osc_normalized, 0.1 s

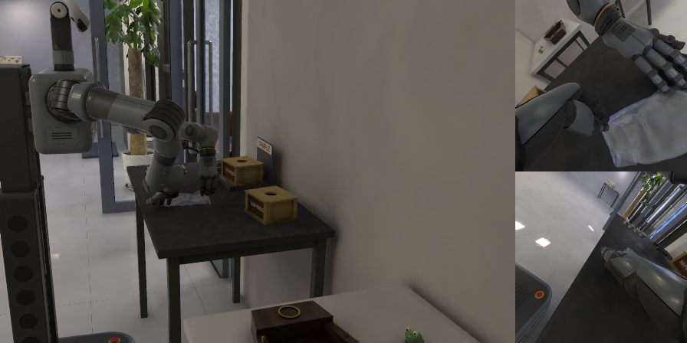R 339 6 807, -8 5 -100, -4 100 5, 29, tips 58 103 74, 33 143 96, 6 153 101, -22 144 97. L 510 93 871, -1 16 -99, 3 99 16, 0, tips 16 -39 125, 24 -51 125, 6 -49 125, -13 -48 121. Base. Camera 242 -1732 1460, 24 93 -26, 97 -25 2

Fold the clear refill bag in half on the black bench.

[0.000, 0.000, 0.000, 0.000, 0.000, 0.000, 0.46, 0.000, 0.000, 0.000, 0.000, 0.000, 0.000, 0.000, 0.000, 0.000, 0.000, 0.000, 0.000, 0.007, -0.009, -0.008, 0.063, 0.027, 0.033, 1.00, 0.000, 0.000, 0.000, 0.000, 0.000, 0.000, 0.000, 0.000, 0.000, 0.000, 0.000, 0.000, 0.000, 0.000, 0.000]
